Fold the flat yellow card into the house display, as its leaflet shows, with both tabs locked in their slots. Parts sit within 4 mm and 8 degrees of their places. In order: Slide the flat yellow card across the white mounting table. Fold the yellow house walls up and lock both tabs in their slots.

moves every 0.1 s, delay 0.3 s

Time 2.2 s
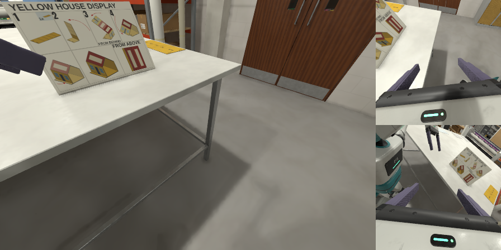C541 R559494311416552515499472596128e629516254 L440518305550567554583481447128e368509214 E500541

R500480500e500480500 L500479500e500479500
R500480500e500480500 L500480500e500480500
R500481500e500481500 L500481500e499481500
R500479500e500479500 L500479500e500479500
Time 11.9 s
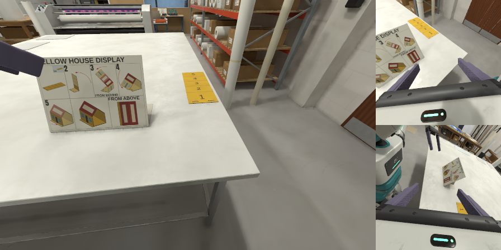C541 R559495311416553515499472596128e630516250 L439519305550567554583480447128e368510217 E500541

B503500549
R501500499 L501500500 B503500544
B503500538
B502500532
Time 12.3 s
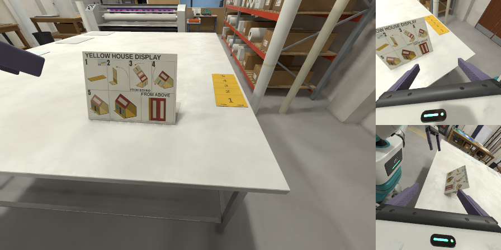C541 R559495311416553515499472596128e629516254 L439519305550567554583481447128e368510214 E500541

R501500500 B502500526
L501500500 B501500520
R501500500 B501500513
B500500507
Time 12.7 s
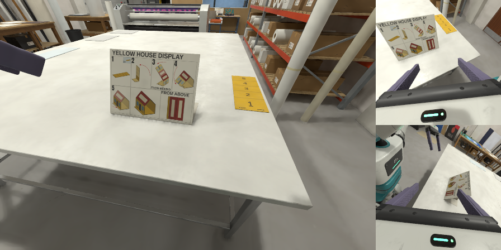C541 R559495311416553515499472596128e629516254 L439519305550567554583481447128e368510214 E500541

hold
hold
hold
hold
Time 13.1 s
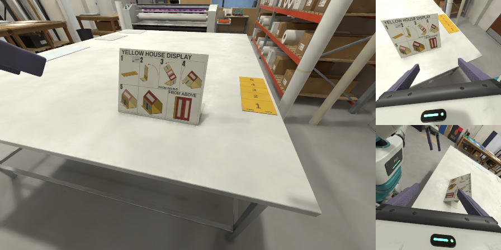C541 R559495311416553515499472596128e629516254 L440519305550567554583481447128e368509214 E500541

R503508511498504500460 L501500501500499498460
R507517523495508499460 L503501503499498495460
R511524533493511499460 L504501504499497493460
R512529539492513499500 L504501505498497492460
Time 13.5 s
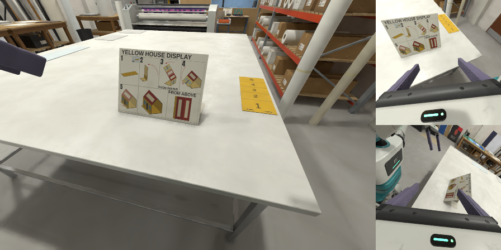C541 R560496313417553516502473596128e629517254 L440519305551567555583480448128e368510214 E500541

R513531541492515499460 L505501505498497492460
R514531542491516499460 L505502505498497492460
R514531541492516500460 L505502505498497491461
R513532540492516500460e499504503 L505501506498497491500
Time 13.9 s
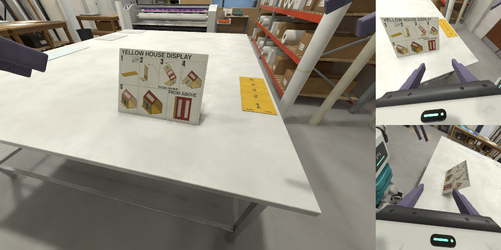C541 R565508329421556525520484597077e629519256 L442519307556562555582469452080e367513215 E500541

R512531539492517501463e498501505 L504501505498497492500
R513530538493517501500 L504501505498497492500
R513530537494517501500 L505501505498497491500
R512530536494517502500 L505501505498497491500
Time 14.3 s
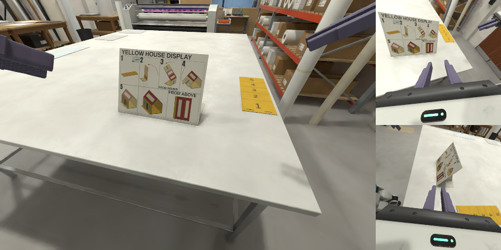C541 R570522347428560536543497590000e627520259 L444520309561556556579457457041e365517217 E500541

R512530535494516503500 L505501504497498492500
R512530535494517503500 L505501505497498492500
R512529534494517503500 L504502505497498491500
R511529532495517503500 L504501505498498491500
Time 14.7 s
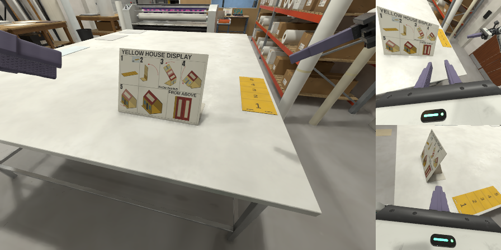C541 R576535363437562546563507577000e626523263 L446520311566550557575445462041e364522219 E500541

R511529532496517504500 L504501505498498492500
R511528531496517504500 L505501504497498492500
R511528530496517505500 L505501504497498491500
R510528529497517505500 L504501505497498491500
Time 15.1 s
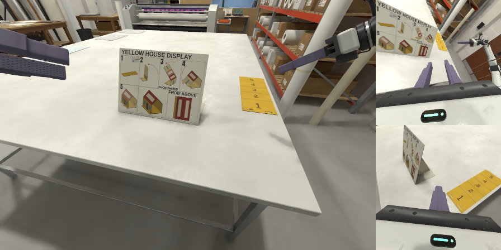C541 R581548377446563556580517558000e624525268 L448521314570543557568434467041e363528221 E500541

R510528527497517505500e493503511 L504501505497499491500
R510528527497517505500 L504501505496499492500
R510527526498517506500 L504501505496499492500
R510527525498517506500 L505501505497499491500
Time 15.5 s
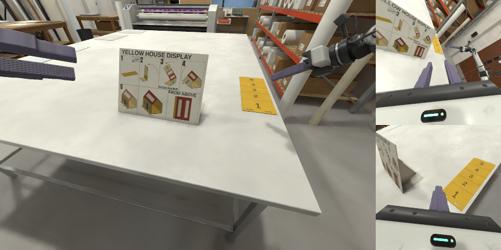C541 R585561390457564564590527534000e620528273 L450522316574536557559424472041e363527220 E500541

R510527524498517506500 L505501505497499491500
R509527523499517507500 L504501504496499492500
R509527523500517507500 L504501505496499492500
R509526522500517507500 L504501505497500491500
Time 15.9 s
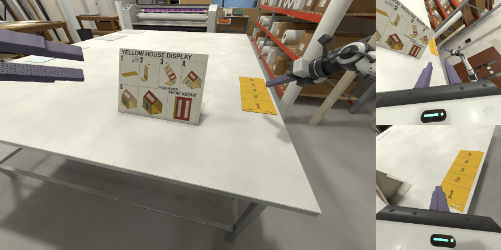C541 R590573401468563571593536510000e615531278 L452522318578529556549416477041e363528220 E500541

R508526520500516507500 L504501504497500491500
R508526519501516507500 L504501504496500492500
R508527519501516507500 L505501504496500492500
R508526519502515507500 L504501505496500492500
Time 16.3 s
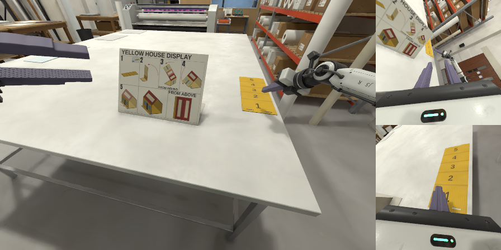C541 R593583410479560577589545489000e611534283 L453523320580523555539410481041e363529221 E500541

R506522516501509504500 L503501504497500493500
R504518511500503501500 L503501503498500494500
R502510505
R501503502
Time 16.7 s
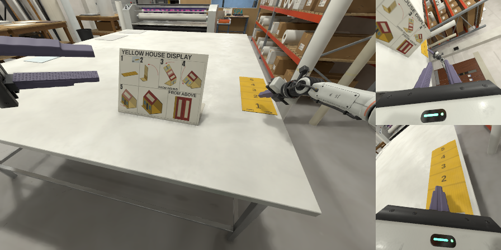C541 R596595418490557581579555471000e603540289 L455523322583516554527405487041e362531222 E500541

hold
hold
R498510500 L508502504495500496500
R495518500 L516504507490500493500
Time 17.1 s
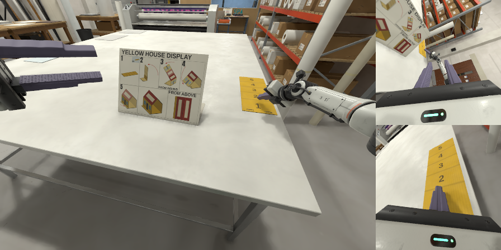C541 R597599420490558581578555471000e598545292 L456523322583514554524404488041e362531223 E500541

R495517498 L520506510488500491500
R497510495500499500500 L521506510488500489500
R497504490500497500500 L522505509487500489500
R495504486499496500500 L522506510486501490500
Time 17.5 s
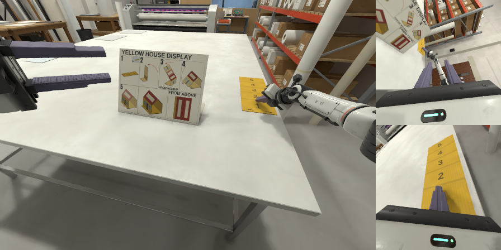C541 R595604420490557581578555471000e597548292 L461525325585513552515401500041e362539231 E500541

R494505483499496500500 L522507510486501490500
R493505481499495500500 L520507510486501490500
R492505479498495500500 L520506509487501490500
R492505477497494500500 L520507509487501490500
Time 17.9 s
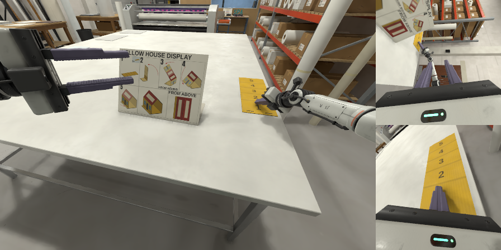C541 R594604415487556582580555475000e604546288 L471528329587509549499402520041e366548244 E500541

R490505474497493500500 L519508509486501490500
R489505471497492500500 L519508508486501491500
R487505467497492499500e520490481 L518508508486501491500
R486505464496491499500e519491481 L517508508486501491500
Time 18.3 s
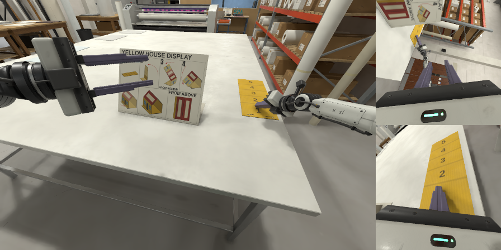C541 R591604406480557580581555481000e612542282 L480530333589505545485410540041e369553253 E500541

R485505462495490499500e518494480 L517509508486502491500
R485505460496489499500e519497477 L517508508486502491500
R484505459496489499500 L517509508485502491500
R484505459496489499500 L516508508486502491500
